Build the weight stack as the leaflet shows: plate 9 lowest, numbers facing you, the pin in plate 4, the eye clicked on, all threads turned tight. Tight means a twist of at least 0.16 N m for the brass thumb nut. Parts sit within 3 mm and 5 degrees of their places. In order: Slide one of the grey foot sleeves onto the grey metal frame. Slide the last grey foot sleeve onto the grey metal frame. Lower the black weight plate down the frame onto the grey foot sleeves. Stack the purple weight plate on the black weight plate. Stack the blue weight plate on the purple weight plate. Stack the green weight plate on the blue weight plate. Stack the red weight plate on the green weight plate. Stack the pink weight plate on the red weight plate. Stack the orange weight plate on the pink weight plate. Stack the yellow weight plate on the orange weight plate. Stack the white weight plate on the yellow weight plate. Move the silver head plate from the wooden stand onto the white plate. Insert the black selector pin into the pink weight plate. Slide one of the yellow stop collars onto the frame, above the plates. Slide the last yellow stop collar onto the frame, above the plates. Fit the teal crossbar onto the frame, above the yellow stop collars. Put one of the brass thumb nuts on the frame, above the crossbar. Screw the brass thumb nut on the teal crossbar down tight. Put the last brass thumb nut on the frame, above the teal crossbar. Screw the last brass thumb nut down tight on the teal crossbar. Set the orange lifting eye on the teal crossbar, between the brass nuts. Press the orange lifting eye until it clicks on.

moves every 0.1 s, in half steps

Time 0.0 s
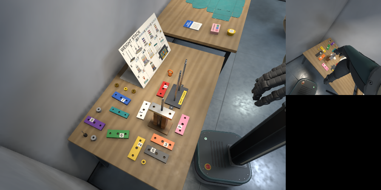C555 R578583298501600500401501515096t515488623i521606624m504606625r487607622l472604602e593514374

R502500498
Re485508501
Re466522498
Re453532498
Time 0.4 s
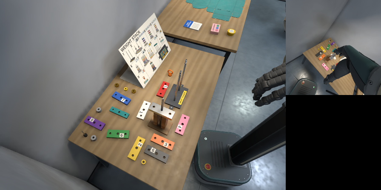C555 R578583298501600500401501515096t515488623i521606624m504606625r487607622l472604602e590516374

Re454536496
Re468526497
hold
hold
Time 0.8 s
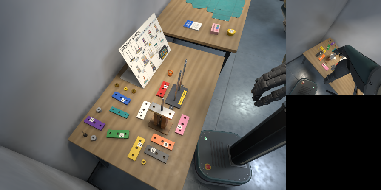C555 R578583298501600500401501515096t515488623i521606624m504606625r487607622l472604602e583521373

hold
B506500506
B516500515
B528499527
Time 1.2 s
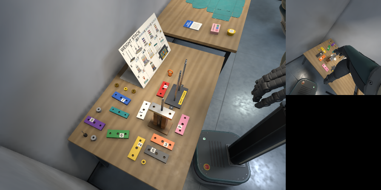C555 R577583296500600500401500512096t515488623i521606624m504606625r487607622l472604602e580521373

B537499535
B544500542
B547500545
B547500546
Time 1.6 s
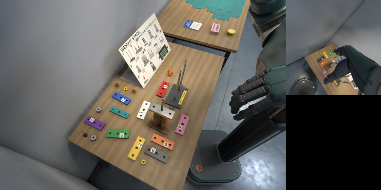C555 R562583290501600500400501499096t515488623i521606624m504606625r487607622l472604602e558521367

B545500544
B540500540
B533500532
B523500523
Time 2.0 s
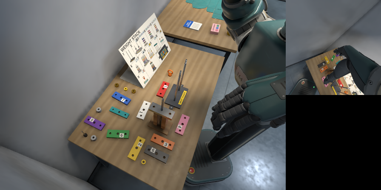C555 R551583283501600500401501488096t515488623i521606624m504606625r487607622l472604602e538521358

B512500512
hold
hold
hold
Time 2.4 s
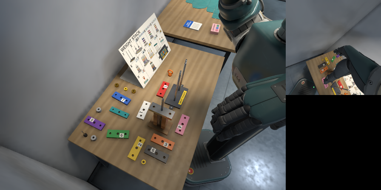C555 R552583282501600500401501486096t515488623i521606624m504606625r487607622l472604602e534521356

hold
hold
hold
hold
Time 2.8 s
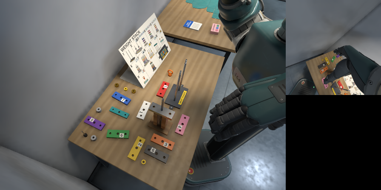C555 R550583282501600500401501486096t515488623i521606624m504606625r487607622l472604602e534521356

hold
hold
R502502500498502498500
R502504500494506490500
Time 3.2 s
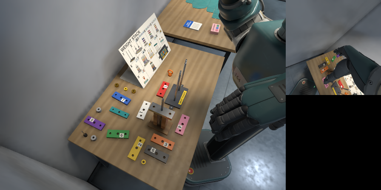C555 R551583282503600499401502488096t515488623i521606624m504606625r487607622l472604602e534521356

R502508502488514481500e487504520
R502512502484522470500e485504531
R503512503478530460500e477508540
R505510503472540451500e468514550
